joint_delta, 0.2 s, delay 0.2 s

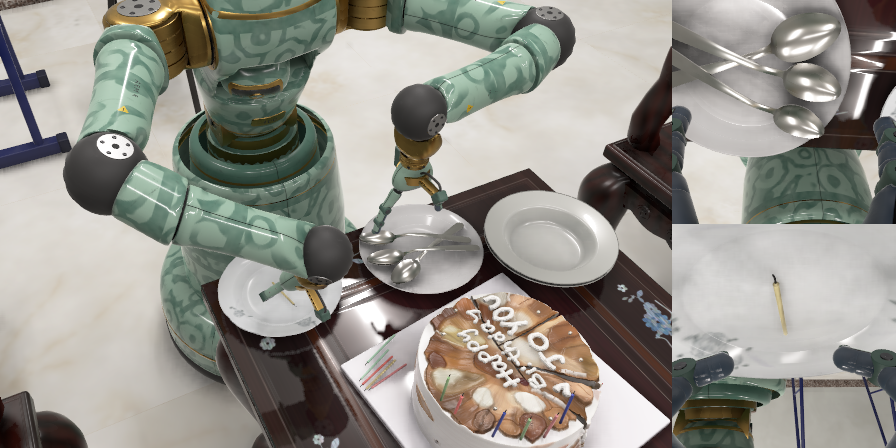R joints 112 29 -115 94 -64 86 -41, 387 -97 35, -54 -9 -84, 18 -98 0, 42, tips 0 -27 84, 0 26 85. L joints 108 41 -90 121 88 -90 170, 404 82 105, 0 0 -100, 0 -100 0, 83, tips 0 50 96, 0 -49 97. Torso joints 31. Camera 944 -296 728, -64 32 -70, 45 90 0

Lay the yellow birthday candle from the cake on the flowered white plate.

R562514541517551568518502t500500500i500502500 L499500500500500500500500
